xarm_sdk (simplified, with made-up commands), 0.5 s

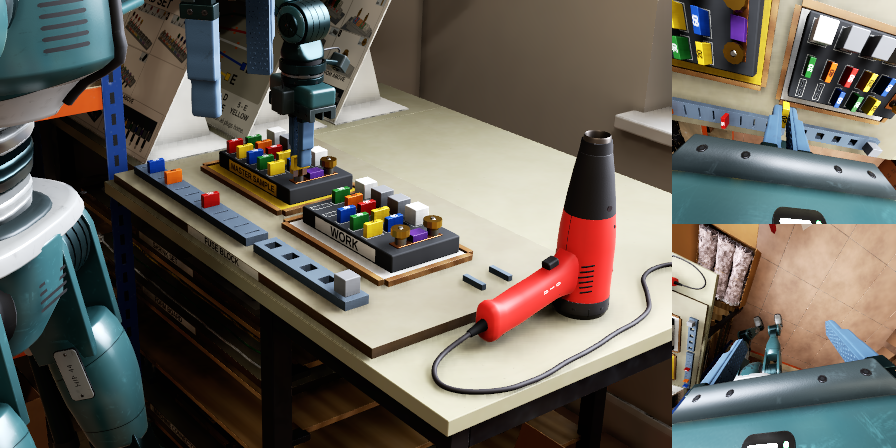R 405 -299 1249, 0 0 -100, 0 -100 0, 110. L 231 444 908, -2 -1 -100, 78 -63 -1, 8. Base. Camera 701 -1093 1491, -24 89 -40, 96 26 1
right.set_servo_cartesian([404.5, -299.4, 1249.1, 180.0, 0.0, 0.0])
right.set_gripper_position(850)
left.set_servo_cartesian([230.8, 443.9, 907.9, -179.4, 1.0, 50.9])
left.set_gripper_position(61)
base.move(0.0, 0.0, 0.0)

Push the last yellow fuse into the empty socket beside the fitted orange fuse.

right.set_servo_cartesian([404.4, -299.3, 1248.8, 180.0, 0.0, 0.0])
left.set_servo_cartesian([289.9, 421.4, 869.5, -179.7, 0.7, 50.9])
left.set_gripper_position(0)
base.move(-0.2, -0.1, 0.0)
